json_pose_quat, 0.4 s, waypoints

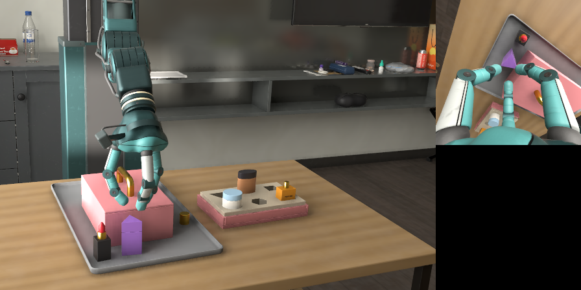R 667 -97 108, 8 -6 -100, -99 -7 -7, 29, tips 0 -23 153, 20 11 152, -20 11 152. Base. Camera 1623 -352 514, -88 38 -29, 38 92 5
{"arm": {"position": [0.667, -0.097, 0.108], "rotation": [0.005, -0.730, 0.681, -0.049], "gripper": 0.029, "thumb": [0.000, -0.023, 0.153], "index": [0.020, 0.011, 0.152], "middle": [-0.020, 0.011, 0.152]}, "base": [0.000, 0.000, 0.000]}

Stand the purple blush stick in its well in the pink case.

{"arm": {"position": [0.670, -0.108, 0.099], "rotation": [0.004, -0.714, 0.698, -0.051], "gripper": 0.030, "thumb": [0.000, -0.024, 0.152], "middle": [-0.019, 0.011, 0.152]}}
